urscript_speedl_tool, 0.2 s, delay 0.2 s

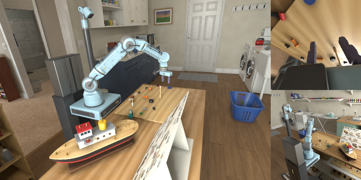R 215 440 1231, 0 100 1, 66 0 -75, 53. Base. Camera 1390, -2 39 92, 100 6 0

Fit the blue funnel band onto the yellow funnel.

speedl(in_tool([0.142, -0.035, 0.086, -0.01, -0.01, -0.02]), a=5)
rq_move(68)
set_base([0.000, 0.000, 0.00])
